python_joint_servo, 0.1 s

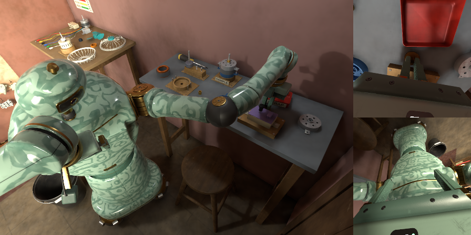R joints 147 11 -80 90 -72 130 -133, 367 3 202, -52 0 -86, -1 -100 0, 110. L joints 128 23 79 79 39 120 -37, 394 676 26, 0 0 -100, 95 31 0, 11. Torso joints 73. Base. Camera 738 112 610, -62 28 -73, 50 86 -10
right.servo_j([2.568, 0.187, -1.403, 1.574, -1.265, 2.274, -2.316])
right.gripper.move(0.110)
left.servo_j([2.226, 0.408, 1.387, 1.385, 0.675, 2.095, -0.648])
left.gripper.move(0.011)
torso.move(0.073)
base.move(0.000, 0.000, 0.000)

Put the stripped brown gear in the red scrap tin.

right.servo_j([2.569, 0.187, -1.402, 1.575, -1.265, 2.274, -2.315])
left.servo_j([2.242, 0.415, 1.380, 1.369, 0.661, 2.101, -0.649])
left.gripper.move(0.000)
